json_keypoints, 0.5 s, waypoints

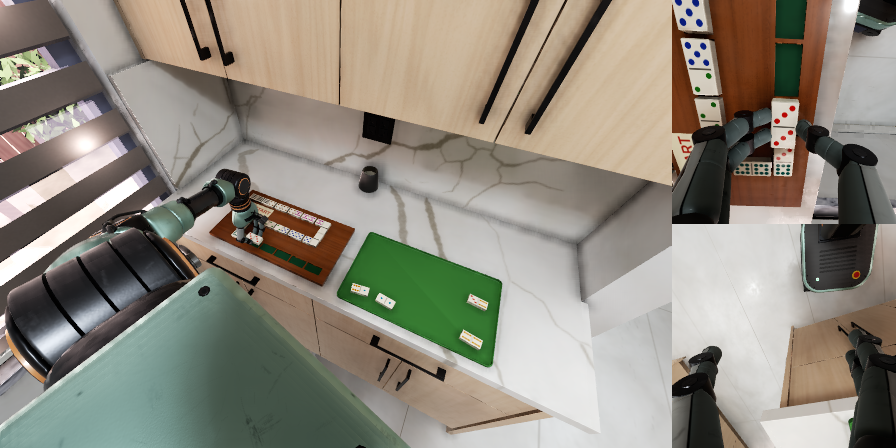R 228 -270 119, 0 -10 -99, 5 99 -10, 126, tips 0 -75 146, 12 74 147, -12 74 147. L 361 626 53, 0 -1 -100, -97 -23 0, 23, tips 0 20 145, 12 -20 147, -12 -20 146. Base. Head 40 50. Camera 110 52 783, 49 42 -76, 64 -77 0
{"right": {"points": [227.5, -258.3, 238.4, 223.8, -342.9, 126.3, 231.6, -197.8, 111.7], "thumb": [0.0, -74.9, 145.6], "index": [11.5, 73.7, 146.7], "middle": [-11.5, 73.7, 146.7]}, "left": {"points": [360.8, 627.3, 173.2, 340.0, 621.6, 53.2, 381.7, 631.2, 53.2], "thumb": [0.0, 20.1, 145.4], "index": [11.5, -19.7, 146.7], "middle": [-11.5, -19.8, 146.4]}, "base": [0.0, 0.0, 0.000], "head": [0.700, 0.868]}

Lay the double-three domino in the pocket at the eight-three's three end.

{"right": {"points": [227.7, -258.7, 238.4, 223.8, -343.2, 126.2, 231.6, -198.0, 111.7], "index": [11.5, 73.6, 146.8], "middle": [-11.5, 73.6, 146.8]}, "left": {"points": [357.2, 633.3, 170.8, 343.6, 629.7, 50.8, 370.7, 636.0, 50.8], "thumb": [0.0, 12.5, 143.0], "index": [11.5, -13.9, 144.9], "middle": [-11.5, -14.2, 144.9]}, "base": [0.0, 0.1, 0.000], "head": [0.697, 0.868]}
